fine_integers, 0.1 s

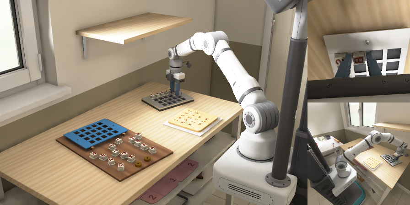R 658 -332 31, 0 0 -100, -94 34 0, 32. Base. Camera -370 1370 834, 52 -76 -40, -82 -57 0
65846,-33173,3130,-17958,25720,18,3176,0,0,0

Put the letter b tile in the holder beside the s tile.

65855,-33181,3420,-17955,25711,20,3675,-1,0,0
